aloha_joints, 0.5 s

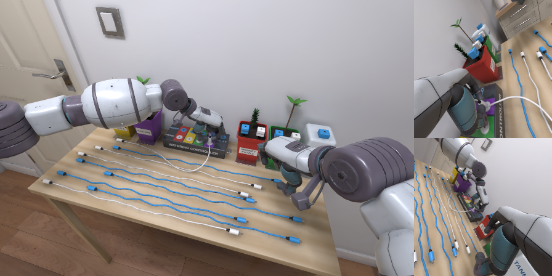R joints 91 82 -43 117 88 -55 -5, 697 -396 170, 24 0 -97, 79 59 19, 35, tips 23 20 140, 23 96 142, 8 54 92. L joints 123 13 -87 69 88 -49 -11, 910 -174 63, 13 -2 -99, -43 90 -7, 0, tips 22 -42 133, 27 -69 135, 9 -56 78. Torso joints 287. Base. Camera 325 -297 578, 74 17 -65, 25 -97 2
[2.147, 0.231, -1.523, 1.200, 1.537, -0.864, -0.201, 0.00, 0.022, -0.042, 0.133, 0.027, -0.069, 0.135, 0.009, -0.056, 0.078, 1.591, 1.439, -0.752, 2.035, 1.530, -0.953, -0.095, 0.29, 0.023, 0.020, 0.140, 0.023, 0.096, 0.142, 0.008, 0.054, 0.092, 0.287, 0.000, 0.000, 0.000]

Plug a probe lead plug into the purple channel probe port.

[2.153, 0.233, -1.517, 1.204, 1.538, -0.871, -0.198, 0.00, 0.028, -0.067, 0.120, 0.032, -0.047, 0.121, 0.009, -0.056, 0.077, 1.591, 1.440, -0.752, 2.037, 1.530, -0.952, -0.094, 0.29, 0.023, 0.020, 0.140, 0.023, 0.096, 0.142, 0.009, 0.054, 0.093, 0.287, 0.000, 0.000, 0.000]
